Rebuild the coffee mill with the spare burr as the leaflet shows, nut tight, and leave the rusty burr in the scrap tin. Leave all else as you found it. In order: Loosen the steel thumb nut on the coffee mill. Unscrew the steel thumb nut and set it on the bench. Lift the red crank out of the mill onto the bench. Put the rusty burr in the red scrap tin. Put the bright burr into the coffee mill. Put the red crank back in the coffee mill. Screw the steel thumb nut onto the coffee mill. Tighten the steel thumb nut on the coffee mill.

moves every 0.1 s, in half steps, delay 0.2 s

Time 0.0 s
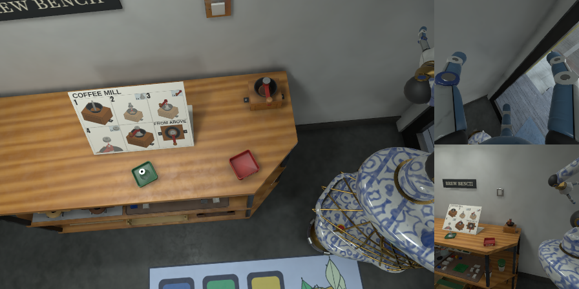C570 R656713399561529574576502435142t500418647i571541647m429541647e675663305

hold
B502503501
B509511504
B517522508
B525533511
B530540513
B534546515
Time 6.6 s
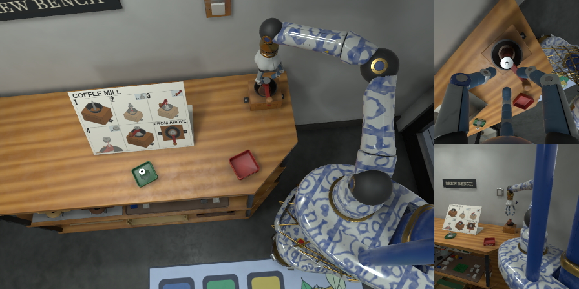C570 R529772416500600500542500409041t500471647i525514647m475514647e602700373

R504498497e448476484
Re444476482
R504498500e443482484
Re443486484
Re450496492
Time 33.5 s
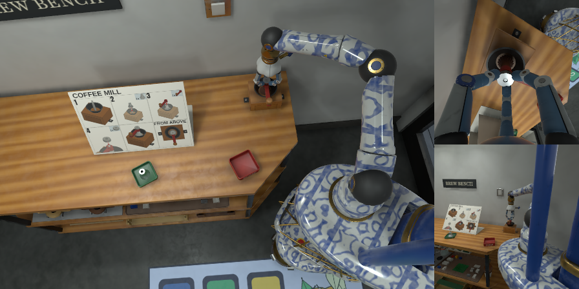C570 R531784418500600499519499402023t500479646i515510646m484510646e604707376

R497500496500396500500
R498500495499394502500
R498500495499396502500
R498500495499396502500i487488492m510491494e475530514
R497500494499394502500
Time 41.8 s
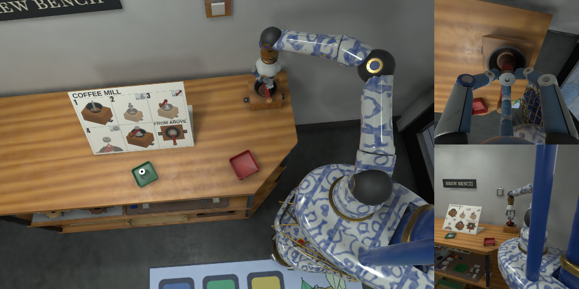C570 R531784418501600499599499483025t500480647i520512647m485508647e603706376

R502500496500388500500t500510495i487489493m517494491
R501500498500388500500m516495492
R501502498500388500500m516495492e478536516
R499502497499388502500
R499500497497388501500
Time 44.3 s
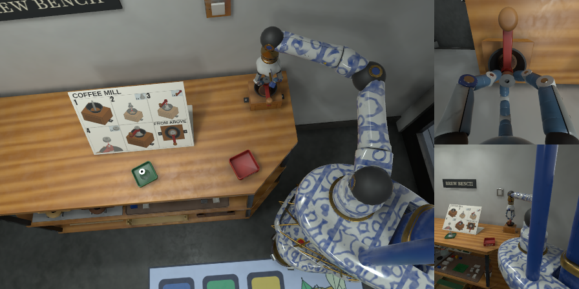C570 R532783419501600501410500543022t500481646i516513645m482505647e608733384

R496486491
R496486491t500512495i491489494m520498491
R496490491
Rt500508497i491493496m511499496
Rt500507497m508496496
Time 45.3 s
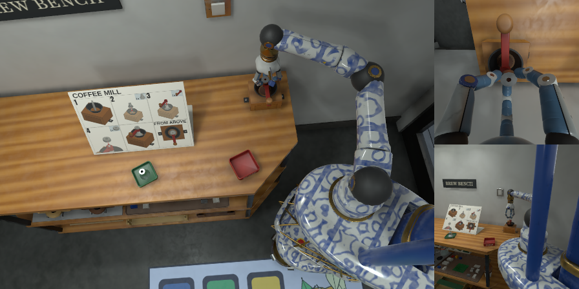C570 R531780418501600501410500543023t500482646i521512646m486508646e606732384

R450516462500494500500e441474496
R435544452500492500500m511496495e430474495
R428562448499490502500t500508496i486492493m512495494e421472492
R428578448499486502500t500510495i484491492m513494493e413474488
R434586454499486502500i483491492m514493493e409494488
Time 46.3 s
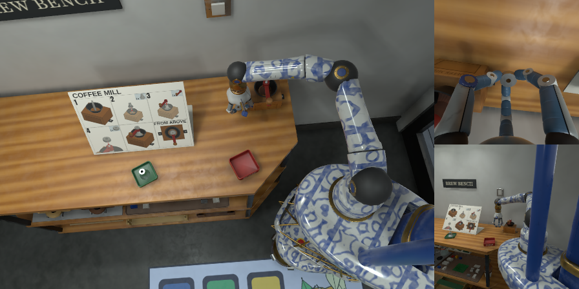C570 R502808399501600500404501528022t500483646i519513646m485507646e581727381

R500534496e469520495
R502516496e473516495
Rt501508497i487491494m513496495
Rt501507497i489493495m511498496
R503502499t501508497i487492494m513497495
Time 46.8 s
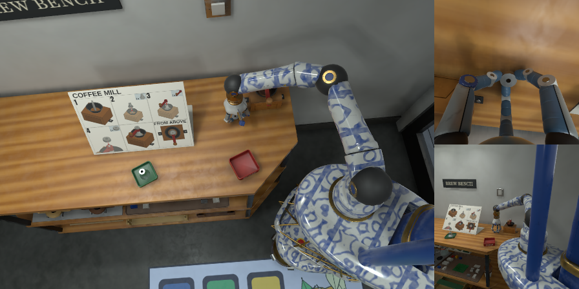C570 R500819398500600500403500525022t500483646i519513646m485507646e578728380

Rt501507497i488493495m511497496
Rt500503499i495497498m504499499
Rt500499500i500501500m499500500
R503502499t500499500i501501500m499501500
R503500499t500498500i501501500m498501500
R503482499500504500500t500498500i502501500m498502500
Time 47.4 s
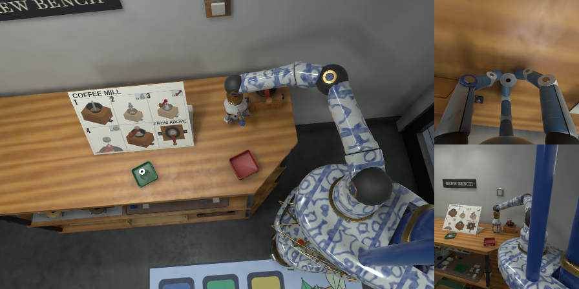C570 R500819398500600500403500525024t500481646i520513646m484507646e578728380

R504460500500512500500t500494500i505503500m494504500
R510432503500536500500t500493500i505502500m493505500
R516410508500564500500e493458487
R526400516500586500500i501499500e499448484
R538402522500596500500i498498500e506452485
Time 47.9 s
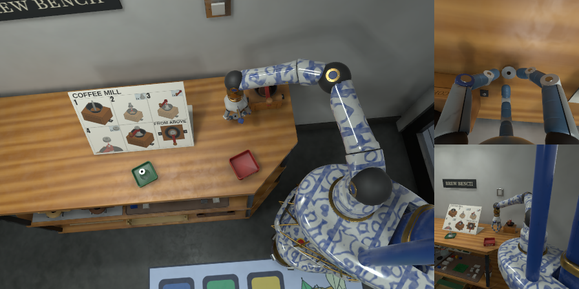C570 R501808398500600500410500543037t500474646i525516646m478511646e581719379

R548414530500600500500m500501500e515460485
R557424534502600501500e515466488
R565432539500600500500e515470488
R572440544500602500500e515474488
R575456546500594500500e513484493
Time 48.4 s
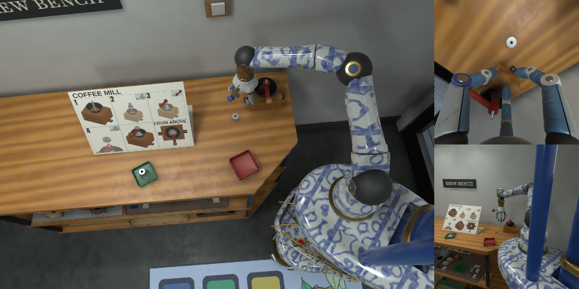C570 R513784406500600500478500598039t500473646i524514646m476514646e592703374

R575472546500584500500e511494497
R558502535500566500500e499510506
R536530521500548500500e486524513
R517550507500530500500
R507558499503518499500
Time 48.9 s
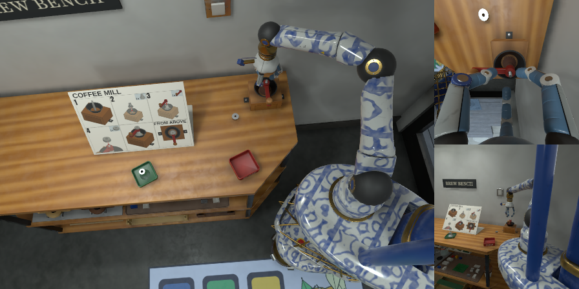C570 R530778417500600500552501586039t500473646i523514646m476514646e599698371

R504550497
R502534496500502500500
R502518496
hold
hold
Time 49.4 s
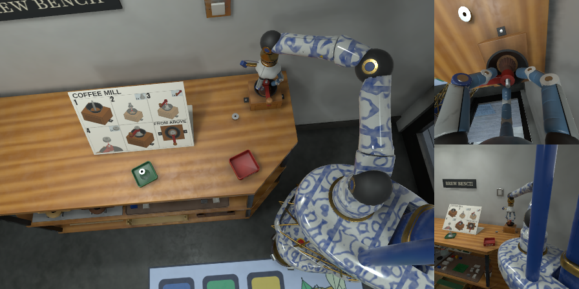C570 R531790418500600500562500579039t500473646i523514646m476514646e599702374

Rt500502500m501499500
Rt500505500i497498500m504498500
hold
Rt500505500m504498500
Rt500505500i497498500m504498500
Ri497498500m504498500
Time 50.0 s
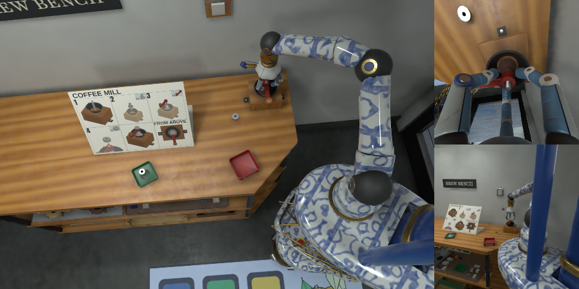C570 R531790418500600500562500579032t500477646i521512646m479512646e599702374

Rt500499500m504498500
Rt500499500i497498500m504498500
Ri497498501m499500500
Rt500503499i498499499m502498499
Rt500509497i492496496m509494495
Rt500512495i487493493m515491493
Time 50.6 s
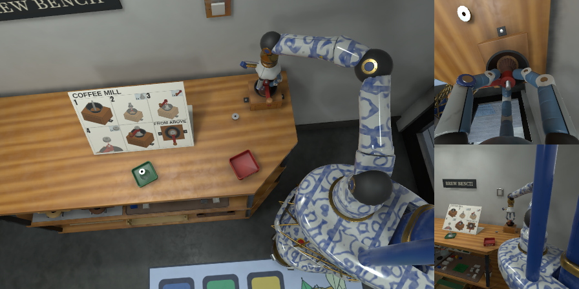C570 R531790418500600500562500579026t500479647i518510647m482510647e599702374

Rm514492493
R504484497t500508496
R504466497i488495494
R502456496m513491493e476498499
R502454496i488497495e474498498
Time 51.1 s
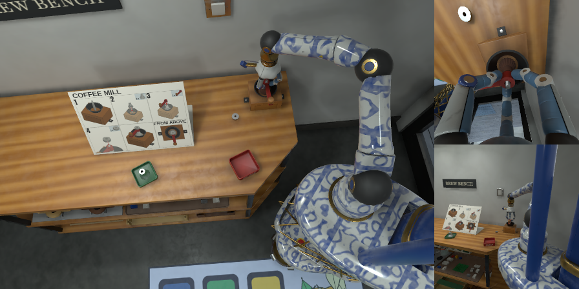C570 R531786418500600500562500579021t500482645i517508645m484510646e599701373

R502452496e476498499
R504454488m514492493
R504474466t500509496i487496494m516491491
R503500438t500511495i485495493m518490490
R504532419t500512495i483495492m520489489
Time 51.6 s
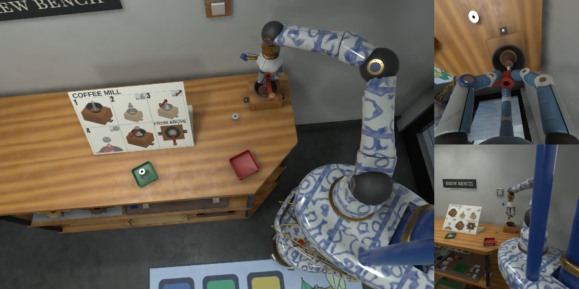C570 R531776415500600500561500579021t500482645i516508645m483509646e601694369

R505558405e490496497
R506578403e480504503
R504590407m520489488e471516512
R504600419e463530523
R506604433e455542533
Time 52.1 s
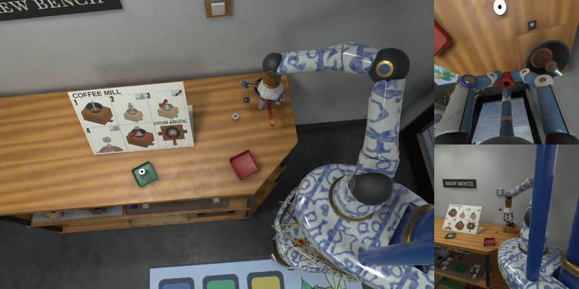C570 R531792391501600501561499579020t500483646i515509645m483510646e602689365

R505598453e454550537
R503586472e462562541
R502560488e478560538
R503538495e486550531
R504518497
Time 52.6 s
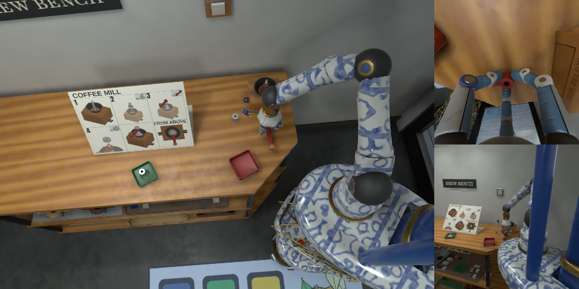C570 R532816381501600500562500579020t500483646i515509645m483510646e595699372

hold
hold
Ri483496492
hold
hold
Rt500506497i491497496m512494494
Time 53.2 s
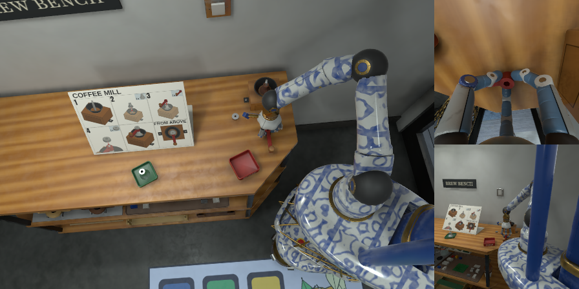C570 R532818381500600500562500579020t500483645i515509645m483510646e595701373

Rt500501500i499499500m501499500
Rt500499500i501500500m499500500
R500494500t500498500i501501500m499501500
R500476500502502501500t500498499i502501499m499501499
R502454501504512502500t500497500i502501500m499501500
R503434511513542505500t500494500i505503500m497502499
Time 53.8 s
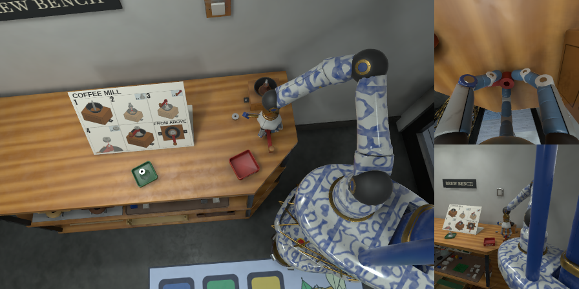C570 R532817381500600500562500579024t500481646i517510645m481511647e596699372

R502426522525574509500t500495501i504502501m497502500
R500432530529588513500t500496501i504502501e472448454
R500442534530590516500e477466466
R501450537531590523500e479478475
R501452537530588529500e483488484
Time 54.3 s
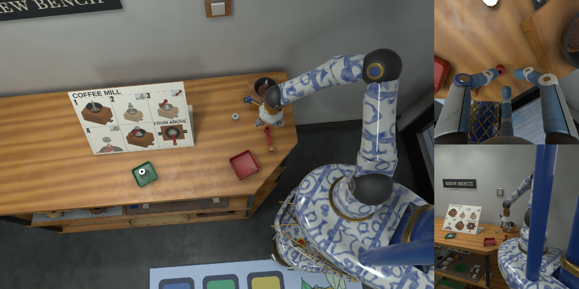C570 R532800387498598519594495534034t500475646i521512646m478513646e596683359

R501456537530586534500e486494493
R502458539530586538500e487502502
R502460539529582544500e483504502
R502462544528580549500
R501462546528576553500e489518521
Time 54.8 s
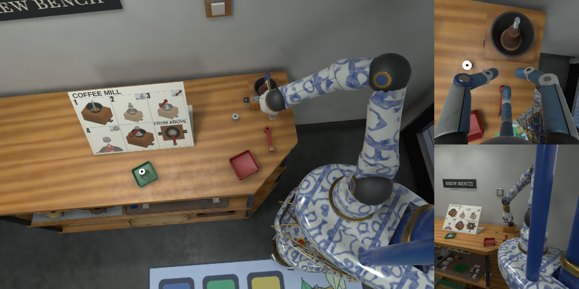C570 R531788398496588547587526458035t500475647i522512646m478513646e596677351

R501464550529574556500e495528536
R502474556526564554500e492534541
R502486553521552550500e487538543
R502500535517536536500
R502510513509518521500
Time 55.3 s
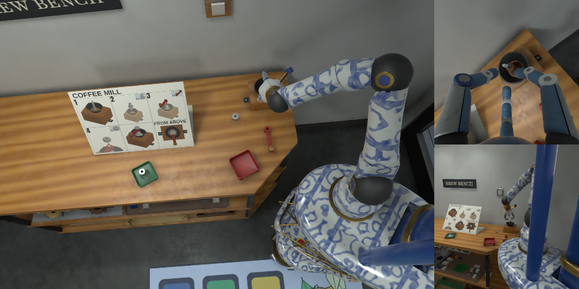C570 R531778412495572569523568431035t500475647i522512646m478513646e597679354

R502508501504506509500
hold
hold
hold
hold
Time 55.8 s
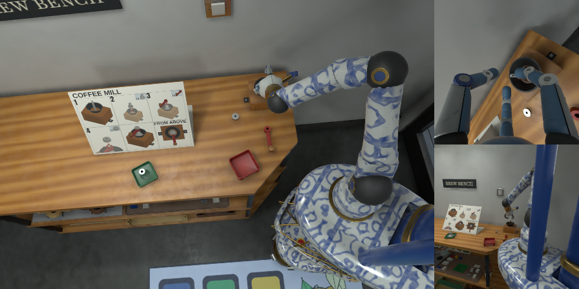C570 R531779416494567574505574433035t500475647i522512646m478513646e596681357

R502516513
R503532524
R504550518e490566562
R503558504e490572562
R503550499500500500500e484562548
R501534498
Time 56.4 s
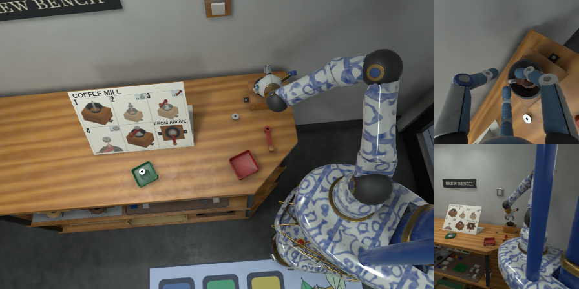C570 R531787420495567574505574433035t500475647i522512646m478513646e597690366

R504516497
hold
hold
hold
Ri496498501m503498501
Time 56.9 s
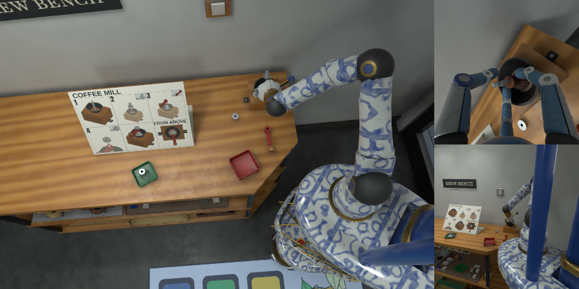C570 R531793420495567574505574433035t500475647i522512646m478513646e596694368

hold
Rm503498501
Ri496498500m504497500
Ri496498500m505497500
Ri495497500m505497499
Rm506497499
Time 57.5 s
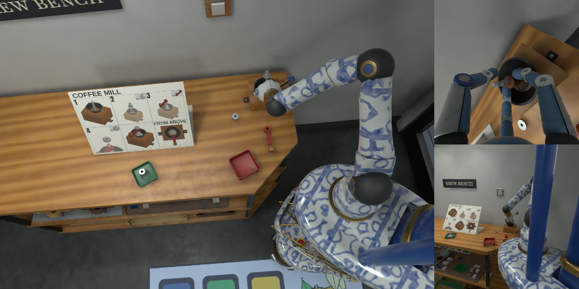C570 R531793420495567574505574433028t500475647i518510647m482510648e596694368

Ri494497499m507497498
Ri493497498
Ri491497496m509496496
Rm509497496
Ri490498496
R502496501
R502480501
R503460499
R503444499
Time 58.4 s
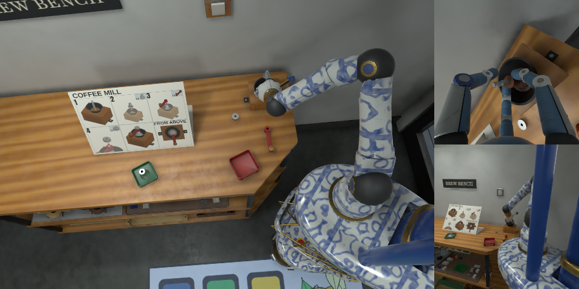C570 R531791420495567574505574433026t500475647i516509648m484509648e596693367

R502434501e497472476
R502432501e495472475
R501436498e496476478
R499446488500498500500
R493462474
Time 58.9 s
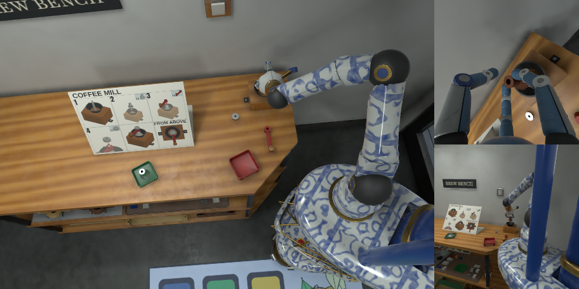C570 R531775420495567574505574433026t500475647i516509648m483509648e600682358

R485484447500496500500
R477506420497494501500
R469524400497490501500e455512512
R468534393497488501500e443518518
R466538389498488499500e438526524
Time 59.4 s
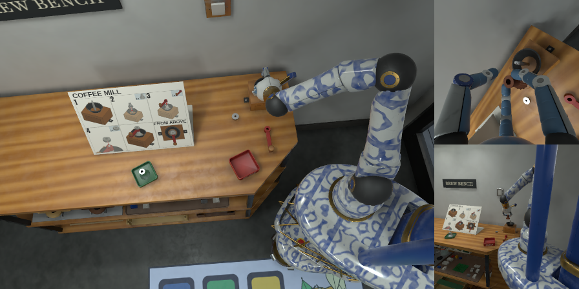C570 R525773403491568573509574433026t500475647i516509648m483509648e597677352

R467542390496486498500e431534527
R467544390496486500500e424540528
R469546391497486501500e416546526
R467548390497486501500e406552523
R468548393496488498500e402560519
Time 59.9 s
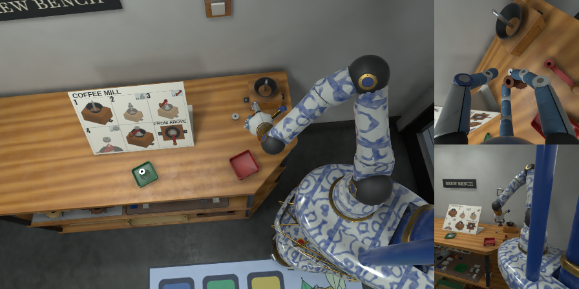C570 R516784374482569570517573433026t500475647i516509648m483509648e581682355

R469548396498488499500e403584530
R472544404498490499500e412606538
R478536421498492499500e429604532
R485528442500494500500e447582519
R492518464e466552509
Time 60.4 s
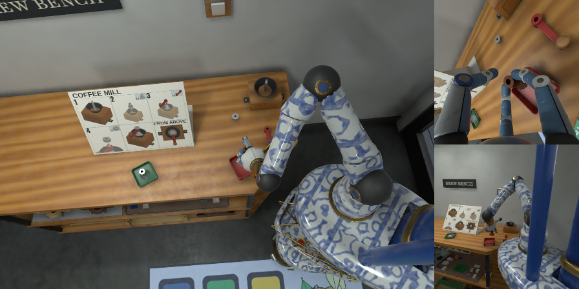C570 R508796348476570567525571434026t500475647i516509648m483509648e558702360

R495510479
hold
hold
hold
hold
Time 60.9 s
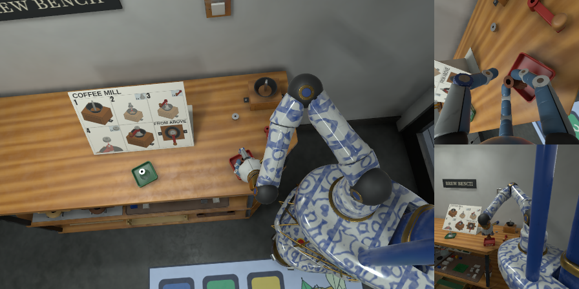C570 R506798343475570567525572435026t500475647i516509648m483509648e553708361

hold
R509516500
R512532504
R510542503
R505544498
R504538497
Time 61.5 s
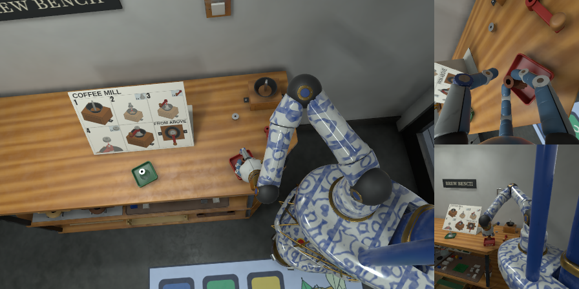C570 R507803344475570567525572435026t500475647i516509648m483508648e551712362

R504526497
R504514497
hold
hold
Ri493499497m503499499
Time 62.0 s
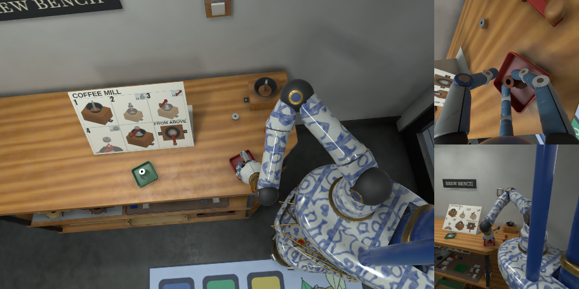C570 R507810344475570567525572435025t500475647i516508648m483508648e549717362

R503500499500498500500i498500499m501500500
Ri501500500m500501500
R502496496t500498500i502501500m500501500
R502482496t500497500i502501500m499501499
R501464498500502500500t500496500i502501500m498501499
R495442502t500494500i505504500m494504499
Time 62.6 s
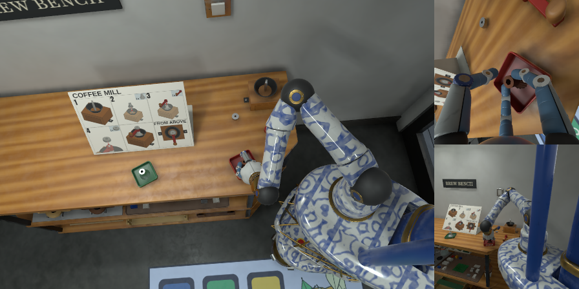C570 R507809344474570567526571435028t500474647i517509648m481509648e550715362

R484428505i508505499m492505499
R467430512t500498500m494504500
R454444519t500502500m497503500
R459464517t500503500i502501500
R471480512
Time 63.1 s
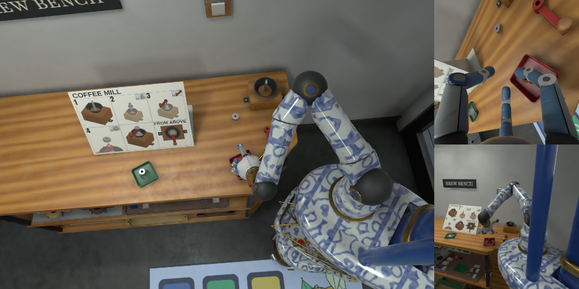C570 R502792346475570567525571435043t500468647i524514647m475514647e557704361

R486492506
Rt500501500
hold
hold
B500500503
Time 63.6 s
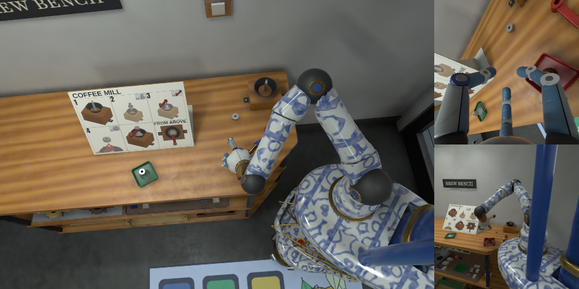C570 R497788349475570567525571435043t500471647i526514647m474515647e558702361

B500500513
B500500528
B500500542
B500500554
B499501565
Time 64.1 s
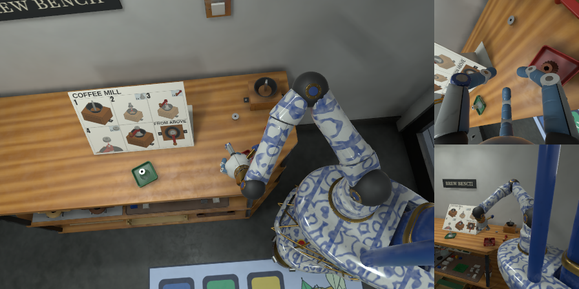C570 R493788341470570565530572437042t500471647i526514647m474515647e553703357

R491506489500500500500 B498502571
B498502574
B499502571
B502500568
B501498563
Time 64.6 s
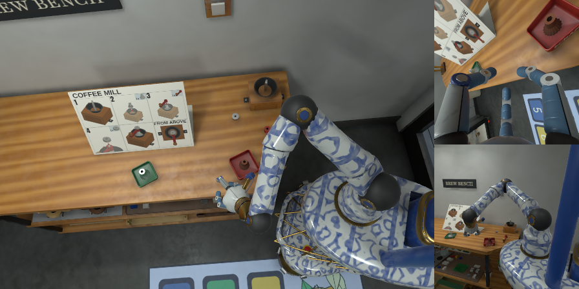C570 R486788307454570554545571446042t500471647i526514647m474515647e536705337

B500498554
B500499541
B500499528
B500499514
hold
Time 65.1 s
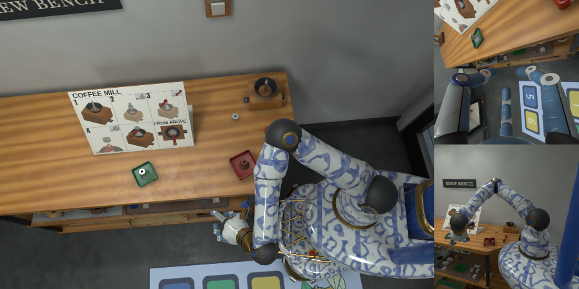C570 R484788284445570545554571455042t500471647i526514647m474515647e528705322

hold
hold
R484494508
R465488520
R440492536501498502500
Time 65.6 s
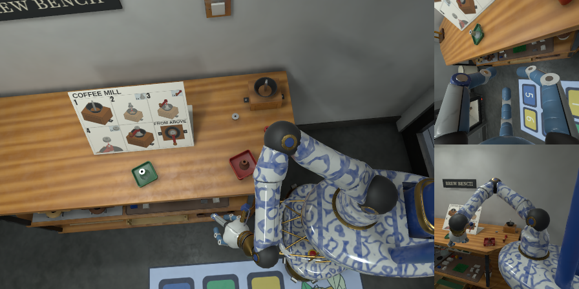C570 R483787284445570545554571456042t500471647i526514647m474515647e529705323

R416502551
R404514561502498503500
R399520564502496503500
R399524564502496503500
R400524566502496503500
